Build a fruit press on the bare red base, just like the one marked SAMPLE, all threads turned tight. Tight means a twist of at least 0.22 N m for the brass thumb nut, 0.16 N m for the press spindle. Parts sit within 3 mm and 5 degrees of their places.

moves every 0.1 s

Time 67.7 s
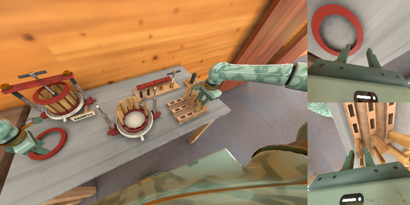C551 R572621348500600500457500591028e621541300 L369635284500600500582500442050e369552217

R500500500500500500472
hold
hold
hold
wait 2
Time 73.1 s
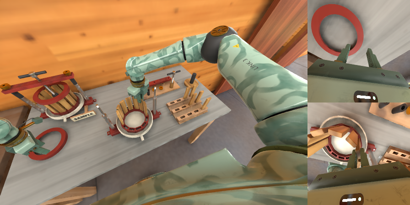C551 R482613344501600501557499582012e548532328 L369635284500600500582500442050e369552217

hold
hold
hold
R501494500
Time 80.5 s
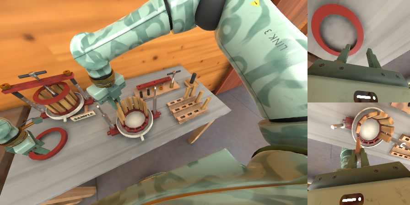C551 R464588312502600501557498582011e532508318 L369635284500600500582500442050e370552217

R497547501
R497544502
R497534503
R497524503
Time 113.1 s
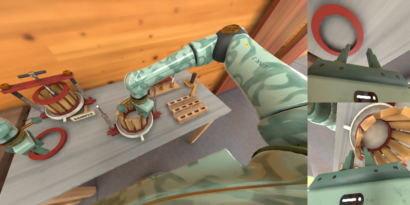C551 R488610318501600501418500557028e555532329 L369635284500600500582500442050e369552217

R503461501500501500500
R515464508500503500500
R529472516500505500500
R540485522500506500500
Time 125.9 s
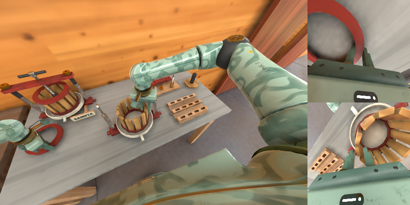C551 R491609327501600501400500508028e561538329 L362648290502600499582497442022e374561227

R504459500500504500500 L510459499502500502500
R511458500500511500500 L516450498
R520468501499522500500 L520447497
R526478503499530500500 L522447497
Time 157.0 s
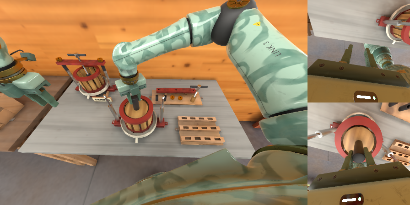C551 R479597328501600501587499549031e548518326 L405577308500600500600500491036e376523242

R500530499
R501530499
R500530499
R500529499
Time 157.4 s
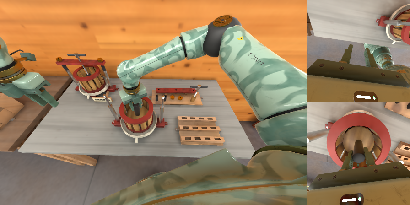C551 R479610328501600501587499549031e546527327 L405577308500600500600500491036e376523242

R501524500
R501518500
R500513499
R500511499
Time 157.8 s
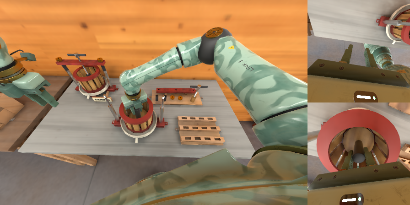C551 R479618328501600501587499549031e545533328 L405577308500600500600500491036e376523242

R500509499
R501509499
R501509499
R500508500
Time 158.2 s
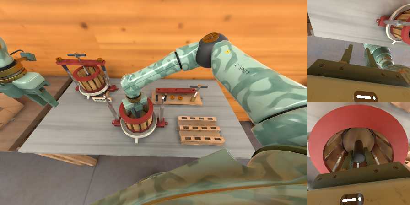C551 R479622328501600501587499549031e544536328 L405577308500600500600500491036e376523242

R500505500
hold
L500500500
hold
R501503499500500500519
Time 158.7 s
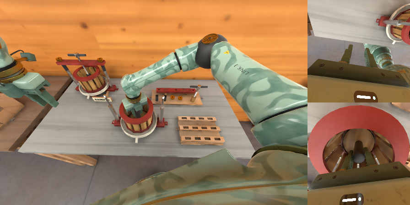C551 R479623328501600501587499549031e544536328 L405578308500600500600500491036e376523242

hold
hold
hold
R500498499
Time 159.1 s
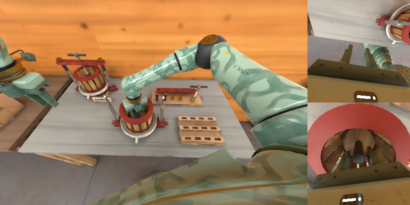C551 R479623328501600501587499549050e544537328 L405578308500600500600500491036e376523242

R500490500
R500480500
R500470500
R500462499
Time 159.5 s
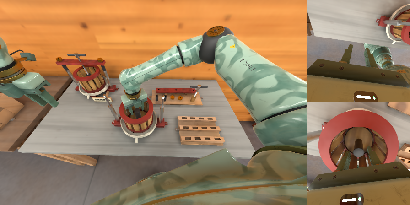C551 R479614328501600501587499549050e545532328 L405578308500600500600500491036e376523242

R500454499e505468497
R501451500e505465495
R501449500
R500450499
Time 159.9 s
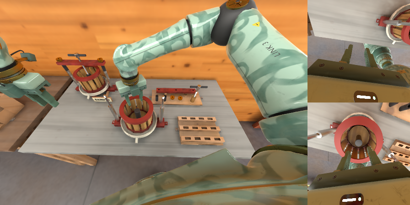C551 R479594328501600501587499549050e548518326 L405578308500600500600500491036e376524242

R500456499
R500462500
R500471500
R501480500
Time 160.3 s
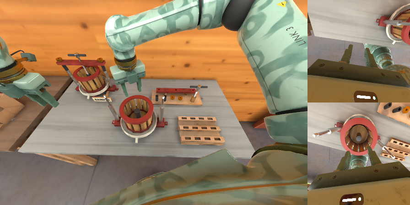C551 R480580328501600501587498549050e550509323 L405578308500600500600500491036e376524242

R501489500
hold
hold
hold
B500498505
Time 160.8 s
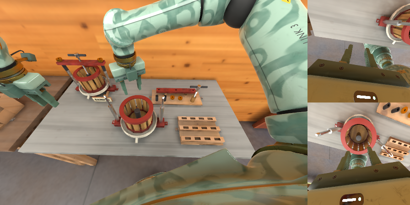C551 R480578328501600501587498549050e550508323 L405578308500600500600500491036e376524242

B498492518
B496484534
B495477549
B494472560
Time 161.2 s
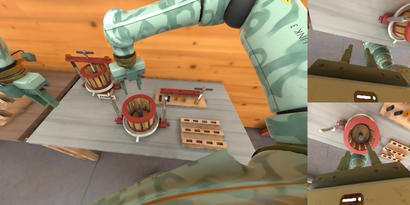C551 R480578328501600501587498549050e550508323 L405578308500600500600500491036e376524242

B494471564
B495472563
B495476554
B496481541
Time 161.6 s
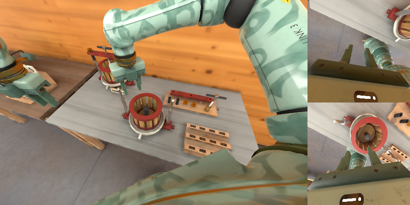C551 R480578328501600501587498549050e550508323 L405578308500600500600500491036e375524242

B497489524
hold
hold
hold
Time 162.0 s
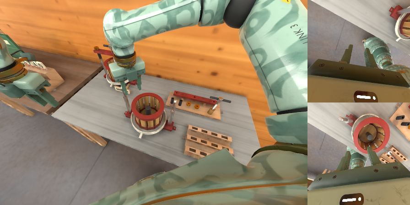C551 R480578328501600501587498549050e550508323 L405578308500600500600500491036e376524242

hold
hold
R508502505500500500492
R517505512
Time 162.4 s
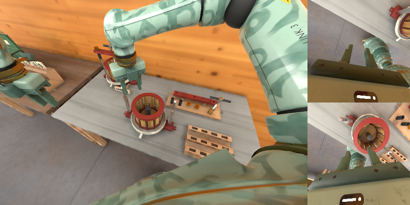C551 R481578329501600501587498549046e551508323 L405578308500600500600500491036e376524242

R527509519500499500500
R534511524
R539513527
R541514528500499500500
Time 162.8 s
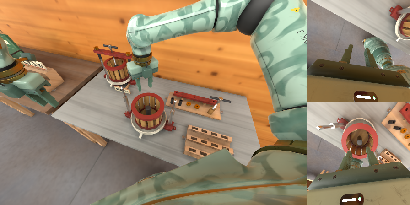C551 R494582338501600501587499550042e563513325 L405578308500600500600500491036e376524242

R542514530
R543514531
R543514531
R542515530500499499500
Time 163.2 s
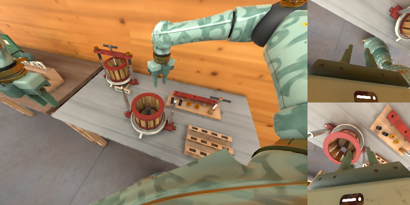C551 R511588352500600500586500551042e577520325 L405578308500600500600500491036e376524242

R541519529
R538525527501499500500
R533534523
R527541518
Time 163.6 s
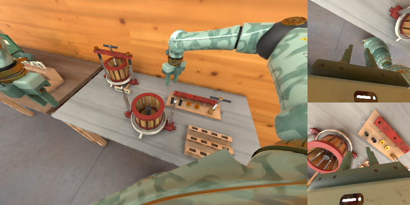C551 R526599364500600500585500552042e586528325 L405578308500600500600500491036e375524242

R518547513
R512550509
R509547507
R507541505e493519502
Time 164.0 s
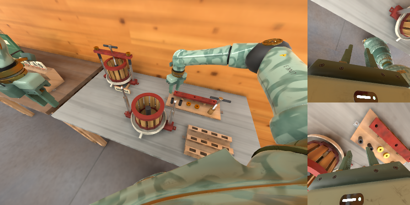C551 R533619369500600500585500552042e586540325 L405578308500600500600500491036e376524242

R504531503
R501520502
R501511501
hold
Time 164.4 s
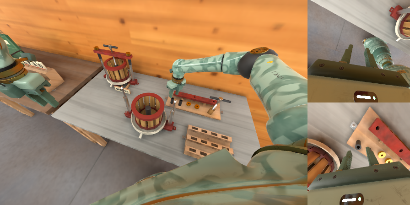C551 R534629370500600500585500552042e583545326 L405578308500600500600500491036e376524242

hold
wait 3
R499499499
hold
hold
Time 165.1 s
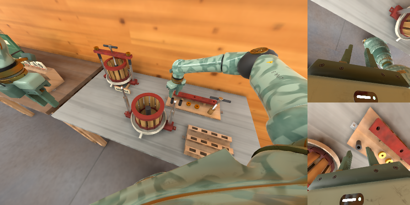C551 R534629370500600500586500552042e583545326 L405578308500600500600500491036e376524242

hold
R500509500
R500519500
R499525499500499500500
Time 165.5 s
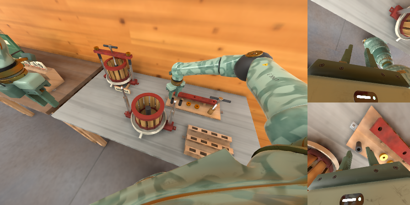C551 R533635370500600500585500552042e582547326 L405578308500600500600500491036e376524242

R499525499
R500522499500500500500
R500517500
R500510500
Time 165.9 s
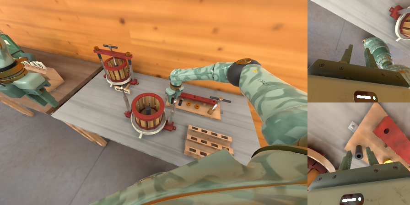C551 R533644370500600499585501552042e579553326 L405578308500600500600500491036e376524242

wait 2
R500499500500500500460
R500499500500500500460
R500500499500500500460
hold
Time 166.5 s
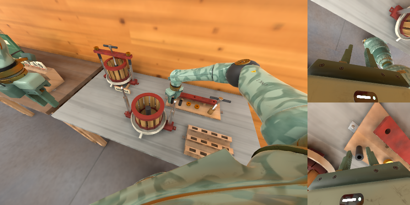C551 R533644370500600500585501552041e579554325 L405578308500600500600500491036e376524242

R501499500500500500460
R500499500
hold
hold
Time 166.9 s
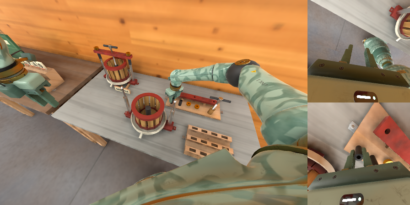C551 R533644370500600500585500552021e579554325 L405578308500600500600500491036e376524242

R500489499
R499477499
R498464499
R496456498
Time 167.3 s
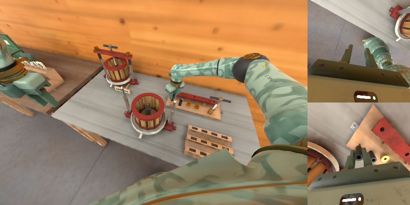C551 R533633370500600500585500552021e581549326 L405578308500600500600500491036e376524242

R493449497e507469501
R490447496
R488445496
R488444495
